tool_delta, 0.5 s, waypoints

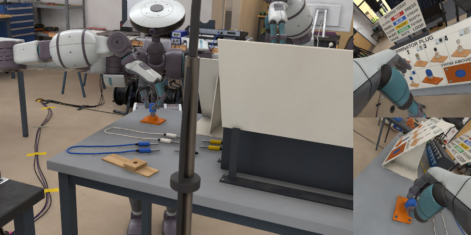R -79 447 1483, 7 100 -3, 83 -8 -55, 17, tips 19 41 152, 34 78 154, 9 78 154. L 367 227 1548, 0 100 -1, 0 1 100, 119, tips 22 14 152, 30 -130 154, 6 -130 154. Base. Camera 515, 1 32 95, 100 -3 0

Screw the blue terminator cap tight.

R509500504499493597485t505523492i497485495m499485493 L499499500499500500500 B500500500
